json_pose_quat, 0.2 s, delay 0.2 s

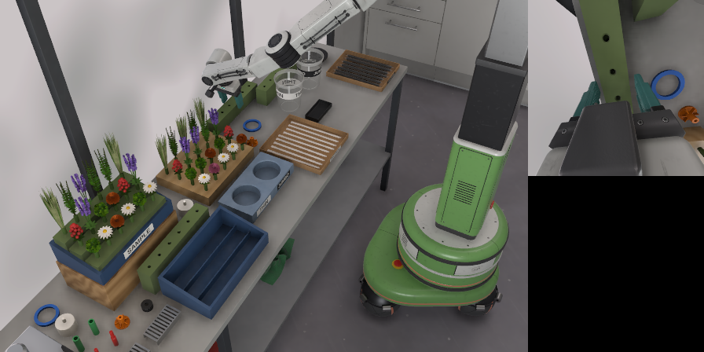R 843 126 809, 0 -23 -97, -100 -1 0, 64. Base. Camera -276 1597 2192, 40 -59 -70, -85 -52 -5
{"arm": {"position": [0.843, 0.126, 0.809], "rotation": [0.084, 0.705, -0.699, 0.084], "gripper": 0.064}, "base": [0.000, 0.000, 0.000]}

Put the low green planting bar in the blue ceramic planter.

{"arm": {"position": [0.843, 0.126, 0.805], "rotation": [0.083, 0.705, -0.699, 0.084], "gripper": 0.060}}
